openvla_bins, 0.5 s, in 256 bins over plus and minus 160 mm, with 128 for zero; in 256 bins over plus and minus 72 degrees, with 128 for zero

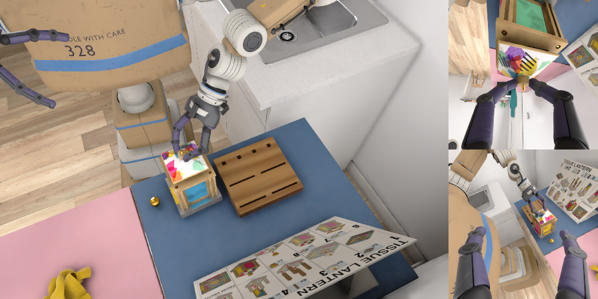R -332 -158 630, 84 19 51, -3 95 -30, 126, tips 0 -74 146, 0 74 147. L -99 7 769, -44 80 40, 71 58 -39, 16, tips 0 16 145, 0 -16 146. Base. Camera 872, -4 -52 -85

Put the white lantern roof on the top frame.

128 128 128 128 128 128 255 128 128 128 128 128 128 130 133 132 129 128 128 2 128 128 128 128 128 128 128 128 128
